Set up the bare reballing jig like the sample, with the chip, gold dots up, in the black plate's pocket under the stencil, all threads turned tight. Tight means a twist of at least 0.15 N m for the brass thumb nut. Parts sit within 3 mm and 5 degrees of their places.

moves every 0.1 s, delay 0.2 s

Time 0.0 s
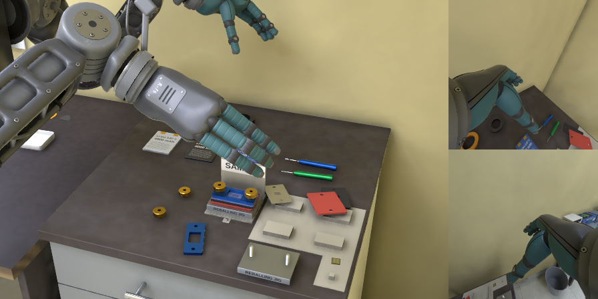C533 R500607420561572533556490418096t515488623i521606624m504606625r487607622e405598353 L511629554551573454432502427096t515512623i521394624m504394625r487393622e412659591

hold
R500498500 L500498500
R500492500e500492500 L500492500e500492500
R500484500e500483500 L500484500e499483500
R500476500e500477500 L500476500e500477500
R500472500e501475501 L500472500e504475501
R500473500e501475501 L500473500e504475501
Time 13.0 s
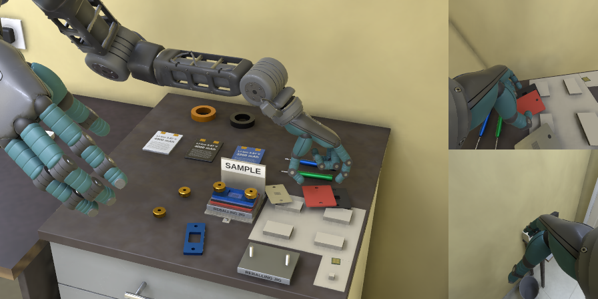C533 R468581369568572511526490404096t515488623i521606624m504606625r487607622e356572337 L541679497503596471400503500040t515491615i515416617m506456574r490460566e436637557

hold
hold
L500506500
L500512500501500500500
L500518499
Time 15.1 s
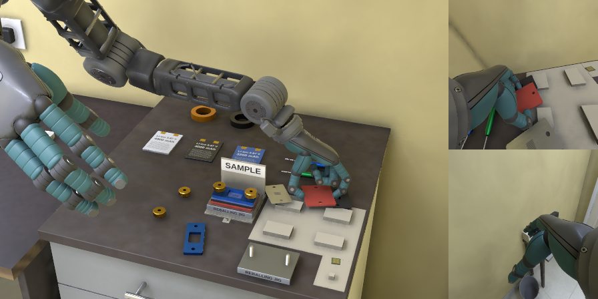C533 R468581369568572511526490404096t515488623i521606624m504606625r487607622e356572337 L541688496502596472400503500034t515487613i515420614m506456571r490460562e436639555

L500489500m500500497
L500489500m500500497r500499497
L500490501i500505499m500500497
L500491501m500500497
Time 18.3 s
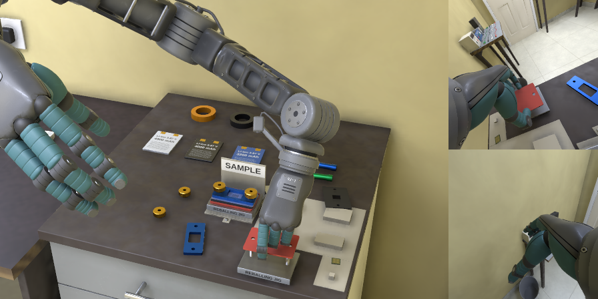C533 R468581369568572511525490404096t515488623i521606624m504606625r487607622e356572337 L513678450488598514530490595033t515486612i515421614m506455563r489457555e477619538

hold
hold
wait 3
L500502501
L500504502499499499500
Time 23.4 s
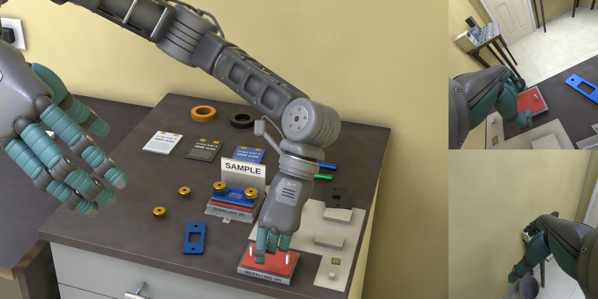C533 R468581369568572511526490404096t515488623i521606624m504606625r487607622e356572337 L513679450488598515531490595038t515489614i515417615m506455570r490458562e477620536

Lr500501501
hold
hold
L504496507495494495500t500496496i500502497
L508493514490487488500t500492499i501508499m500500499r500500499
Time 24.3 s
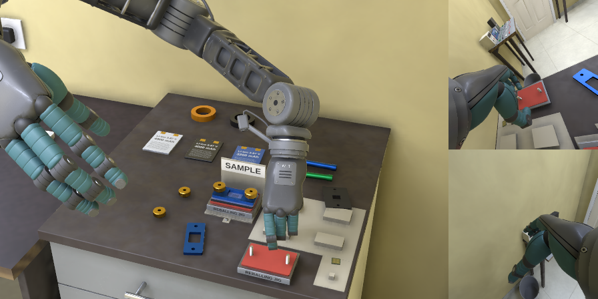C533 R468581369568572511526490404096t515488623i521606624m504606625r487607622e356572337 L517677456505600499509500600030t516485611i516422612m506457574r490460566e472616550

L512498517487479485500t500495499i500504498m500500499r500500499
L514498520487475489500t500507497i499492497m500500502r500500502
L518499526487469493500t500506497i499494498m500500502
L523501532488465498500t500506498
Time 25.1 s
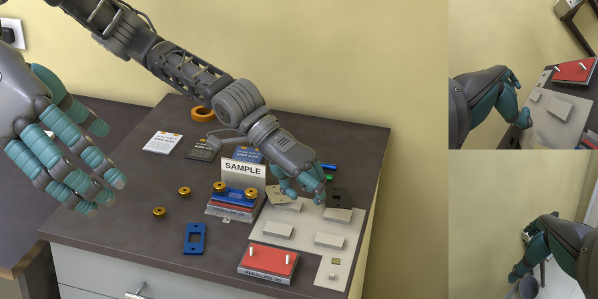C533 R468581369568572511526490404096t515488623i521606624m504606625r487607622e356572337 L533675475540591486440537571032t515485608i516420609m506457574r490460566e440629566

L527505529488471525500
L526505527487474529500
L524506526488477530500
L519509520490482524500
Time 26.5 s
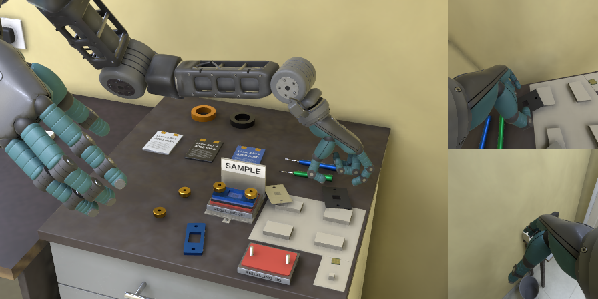C533 R468581369568572511526490404096t515488623i521606624m504606625r487607622e356572337 L550680495493596474400494507032t515485608i515420609m506457574r490460566e445641545

L500523500
L500519499500500499500
L500512499
hold
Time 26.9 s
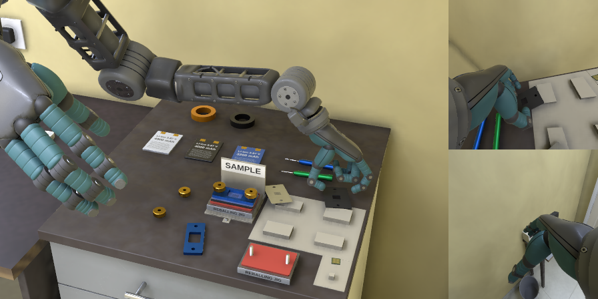C533 R468581369568572511526490404096t515488623i521606624m504606625r487607622e356572337 L550686496493596474400494507032t515485608i515420609m506457574r490460566e445642544

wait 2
Lt500499500i500501500
Lt500497500i500504500m500500499r500500499
Lt501497499i501505499m501500500r500500499
Lt500499500i500501500m500500499
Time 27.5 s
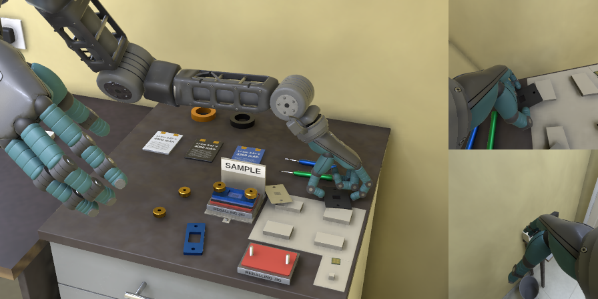C533 R468581369568572511526490404096t515488623i521606624m504606625r487607622e356572337 L550689495493596474400495507032t515485608i516420609m506457574r490460566e444643543

Lt500498500i500502499m500500498r500500499
Lt501493498i501506497m500500497r500500497
Lt501493498m500500497
L500497500i501507498m500500497r500500497
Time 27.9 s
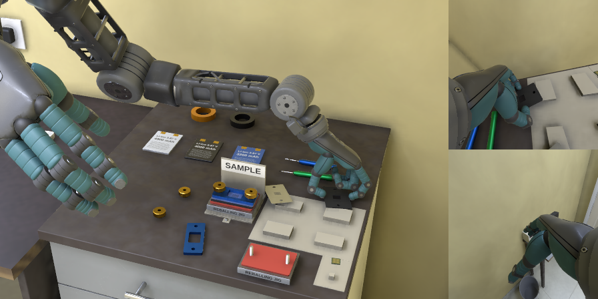C533 R468581369568572511526490404096t515488623i521606624m504606625r487607622e356572337 L550689495493596474400495507028t516483608i516424608m506456573r490460565e444643543

L500494501t500492497m500500497r500500497
L501492501m500500497
L501491501m500500497r500500497
L500489500
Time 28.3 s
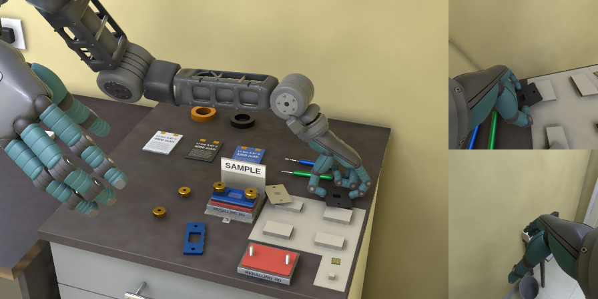C533 R468581369568572511526490404096t515488623i521606624m504606625r487607622e356572337 L550689495493596474400495507028t516483607i516424608m506456570r490460562e444642543

L500489500t499494498m500500497r500499497
L500491501
L501493501
Lm500499498r500499499
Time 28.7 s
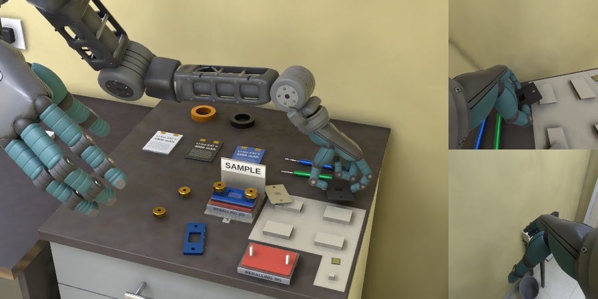C533 R468581369568572511526490404096t515488623i521606624m504606625r487607622e356572337 L550684496494596474400495507027t517481607i516422608m506456566r490459558e445642544

hold
hold
Lr500499499
hold
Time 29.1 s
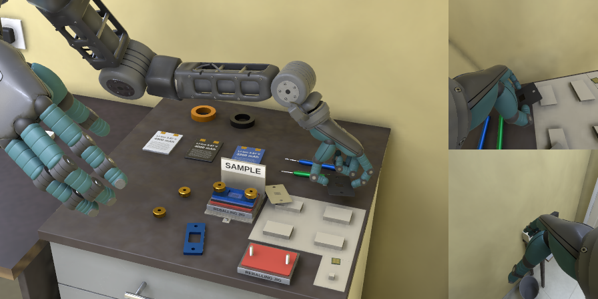C533 R468581369568572511526490404096t515488623i521606624m504606625r487607622e356572337 L551682496493596474400495507028t517481607i516422608m506455563r490457556e445642545

hold
L494494493503506494500
L488489486506512488500
L481489479508519481500
L477492474510524477500
L475495471511527476500
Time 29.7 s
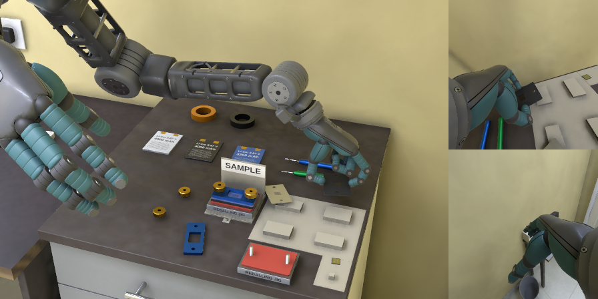C533 R468581369568572511526490404096t515488623i521606624m504606625r487607622e356572337 L549680494499598478401503515028t517481607i516422608m506455563r490457556e443642547

L475496471511529478500
L476497471509531484500e508475533
L476498470509534491500e527463535
L477498470509535495500t499494499i502509497e542455531
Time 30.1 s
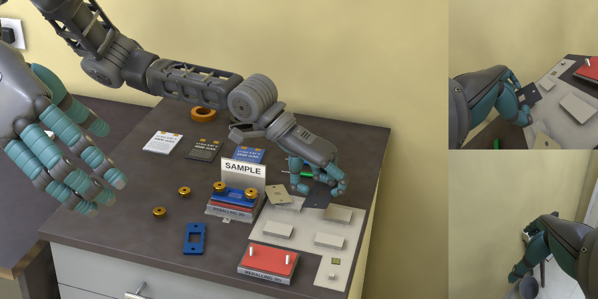C533 R468581369568572511526490404096t515488623i521606624m504606625r487607622e356572337 L538677481527595488422529556028t517481607i516422608m506455563r490457556e435640555

L477499469509535497500e550450522
L476501469509535500500e554450510
L478501471510535504500e550460495
L482502473510534510500e541482480
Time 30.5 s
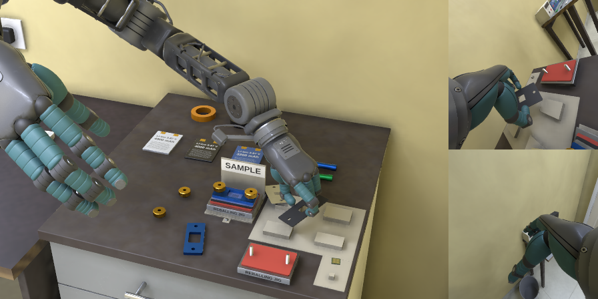C533 R468581369568572511526490404096t515488623i521606624m504606625r487607622e356573337 L528677469529595487461524589028t516483607i517424608m506455563r490457556e449624566

L483502473511533515500e533504465
L482502472511532519500e528519451
L483503472511531519500
L487505477509525516500
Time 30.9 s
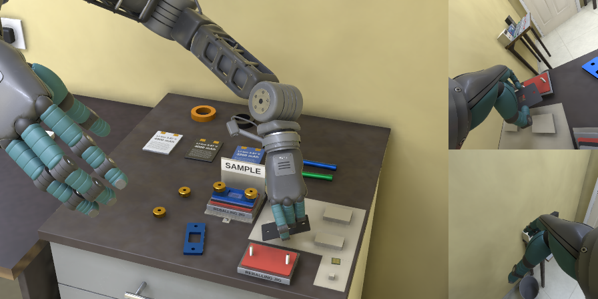C533 R468581369568572511526490404096t515488623i521606624m504606625r487607622e356572337 L521679460513599491499509600028t515483607i517424608m506455563r490457556e466615560

L490507484507518512500
L494505493504509507500
hold
hold
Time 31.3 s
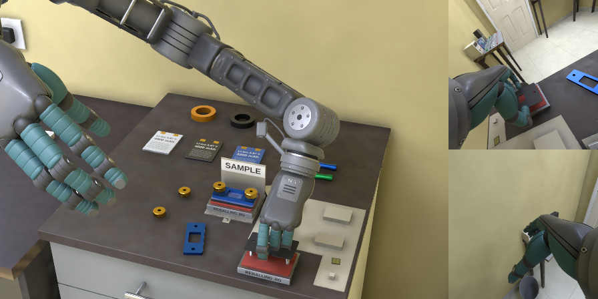C533 R468581369568572511525490404096t515488623i521606624m504606625r487607622e356572337 L514681451490599503533500594028t515483607i517424608m506455563r490457556e474622539

hold
hold
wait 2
L500502499502498499500
L500503499503496499500
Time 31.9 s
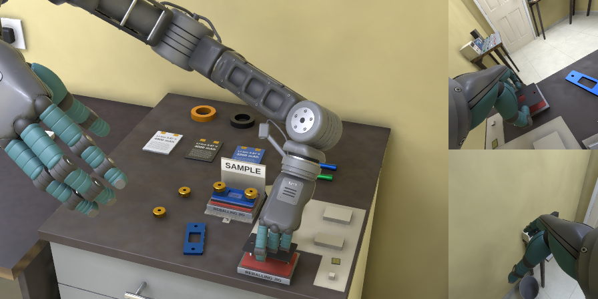C533 R468581369568572511526490404096t515488623i521606624m504606625r487607622e356572337 L513681450488599505535500594028t515483607i517424608m506455563r490457556e475622537

L499503499502496499500
L500503500
hold
L500501500
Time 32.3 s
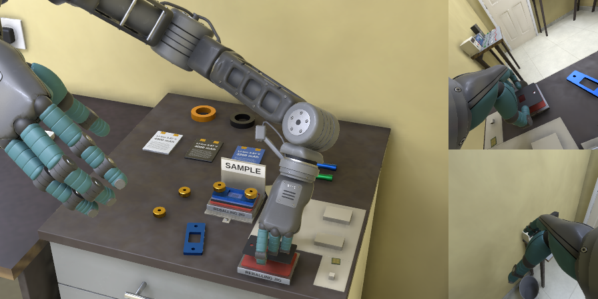C533 R468581369568572511526490404096t515488623i521606624m504606625r487607622e356572337 L513682450489599507531497595028t515483607i517424608m506455563r490457556e474622537

L501501500
hold
L500501499t501492498i500507498
hold
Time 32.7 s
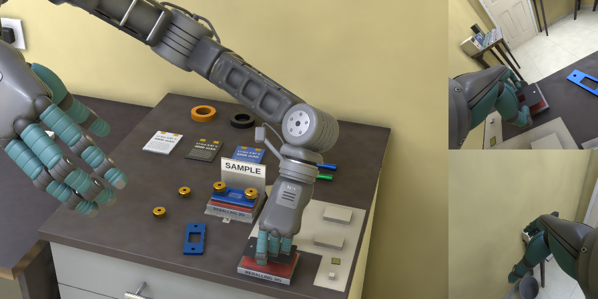C533 R468581369568572511526490404096t515488623i521606624m504606625r487607622e356572337 L513683450489599507531497595028t515483607i517424608m506455563r490457556e474623537

L499501500
hold
L500501501
L500502500
hold
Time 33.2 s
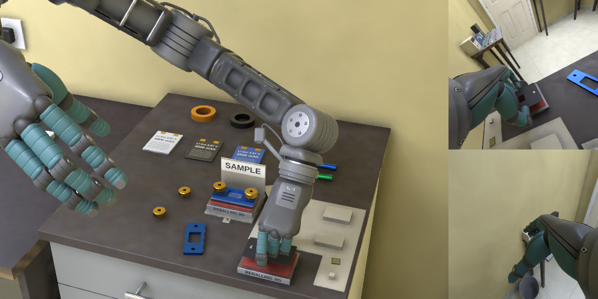C533 R468581369568572511526490404096t515488623i521606624m504606625r487607622e356572337 L513683450489599507531497595028t515483607i516424608m506455563r490457556e474623537

hold
hold
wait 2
L500502500500501500500
L500505500499501500500
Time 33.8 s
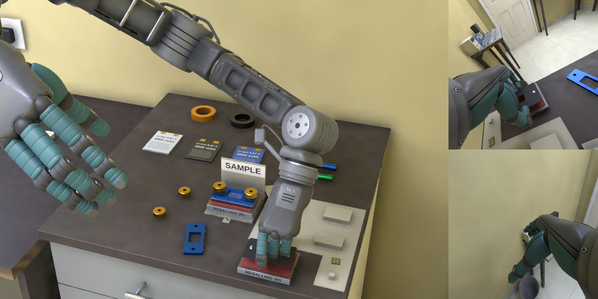C533 R468581369568572511526490404096t515488623i521606624m504606625r487607622e356572337 L513684450489599507531497595028t515483607i516424608m506455563r490457556e474623537

L500507500
L500507500
L500506500
L500504500
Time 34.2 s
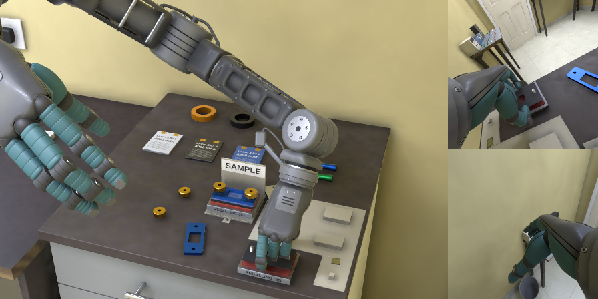C533 R468581369568572511526490404096t515488623i521606624m504606625r487607622e356572337 L513685450489599506532498595028t516483607i516424608m506455563r490457556e474624537

L500502500
L500501500
hold
hold
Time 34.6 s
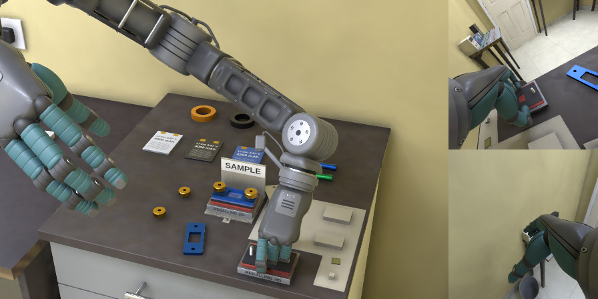C533 R468581369568572511526490404096t515488623i521606624m504606625r487607622e356572337 L513687450489599506532498595028t516483607i516424608m506455563r490457556e474624536

Lt501496499i501504499
L500499500t501500500i500501500
Lt500502500i500498500
L500498500t499503502i499497502
L500497500m500500501
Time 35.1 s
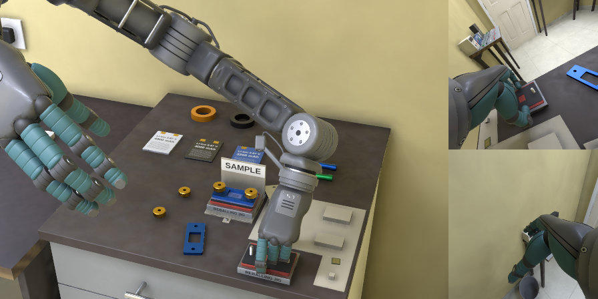C533 R468581369568572511526490404096t515488623i521606624m504606625r487607622e356572337 L513687450489599506532498595028t516483607i516424608m506455563r490457556e474624536

L500496500t499502501i499498501m500501505r500502505
L500494500m500502507r500501505
L500492500t500500499m500501507r500500506
L500491500m500500506r500501506
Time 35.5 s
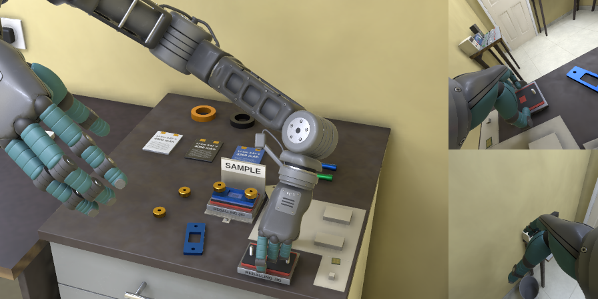C533 R468581369568572511526490404096t515488623i521606624m504606625r487607622e356572337 L513686450489599506532498595033t515486609i515420610m506456566r490458558e474624537

L500491500
L500492500
L501493500m500500501
Lm500500501r500500501
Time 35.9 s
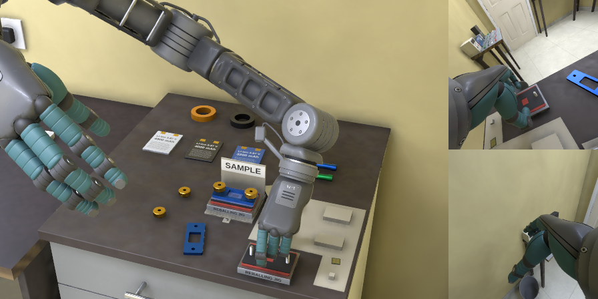C533 R468581369568572511526490404096t515488623i521606624m504606625r487607622e356572337 L513682450489599506532498595032t515486608i515420609m506457573r490460565e474623538

hold
hold
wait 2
L504496502497492495500t502488498i502512498
L509493504493483490500
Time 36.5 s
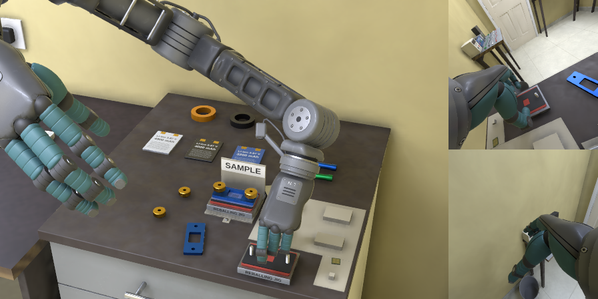C533 R468581369568572511526490404096t515488623i521606624m504606625r487607622e356572337 L513681450489599506532498595032t515486608i515420609m506457574r490460566e474622538

L514493507489473485500
L518495507487466483500t501495500i501505500
L519495506487463486500t500501499i501504498m500500499r500500499
L520496504487463491500t500503500i500502500m499500500r500501500
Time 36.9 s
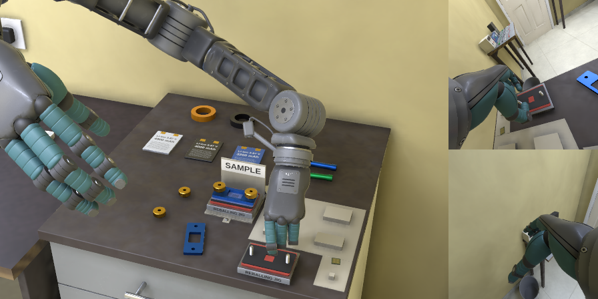C533 R468581369568572511526490404096t515488623i521606624m504606625r487607622e356572337 L517679451501600497511503599016t517475606i517431608m506457574r490460566e471621548

L522498503488461496500t500499500m500500501r500500501
L524500504488458501500t500499500m500500501r500500501e460547485
L527503506490457506500t500492497i501508497m500500498r500499498e459554468
L529505507493457512500t500499500i500501500m500499500r500500499
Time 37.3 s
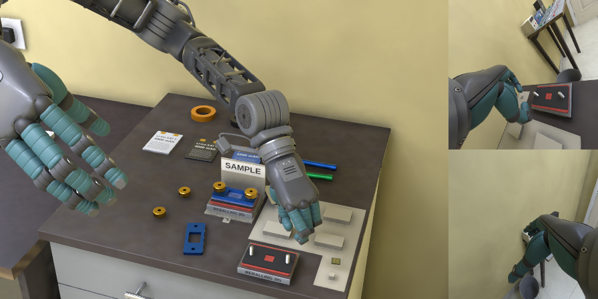C533 R468581369568572511526490404096t515488623i521606624m504606625r487607622e356572337 L525677452518597486468519593015t517476606i518434607m506457574r490460566e461623557

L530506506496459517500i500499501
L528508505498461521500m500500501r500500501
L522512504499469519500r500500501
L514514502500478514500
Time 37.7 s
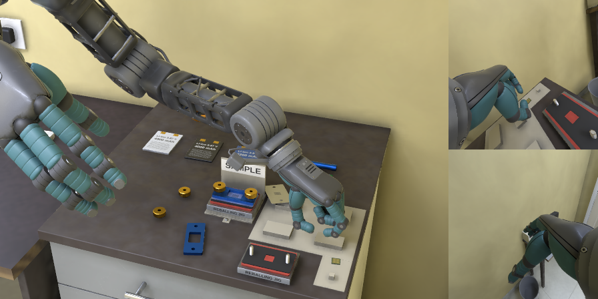C533 R468581369568572511526490404096t515488623i521606624m504606625r487607622e356572337 L537678454514598484416520550010t517471606i518436607m506456574r490460565e449641541

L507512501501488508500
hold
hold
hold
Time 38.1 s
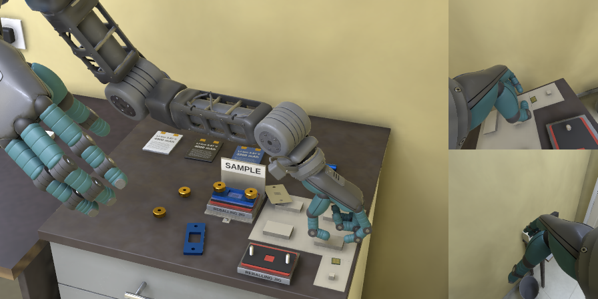C533 R468581369568572511526490404096t515488623i521606624m504606625r487607622e356572337 L543683456498599485402501519012t517472606i518434608m506457574r490460566e452644527

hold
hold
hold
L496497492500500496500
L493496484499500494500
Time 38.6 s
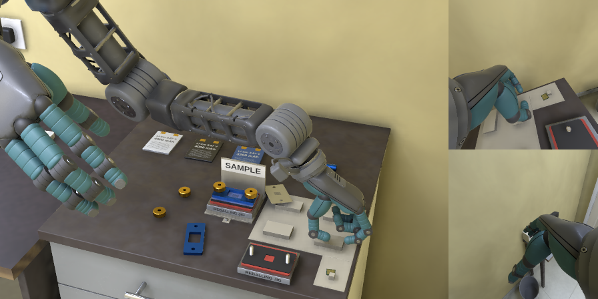C533 R468581369568572511526490404096t515488623i521606624m504606625r487607622e356572337 L544683456498599486402500519012t517472606i518434608m506457574r490460566e452644527

L491499481500500498500
L494503484501501505500
L499502491
hold
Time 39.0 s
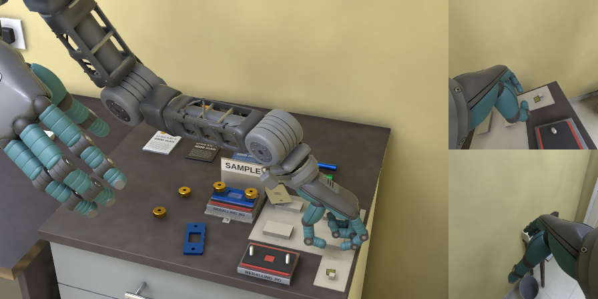C533 R468581369568572511526490404096t515488623i521606624m504606625r487607622e356572337 L541683451502599486402505519012t517473606i518434608m506457574r490460566e450646525

L499501500500500501500
hold
hold
L500500500
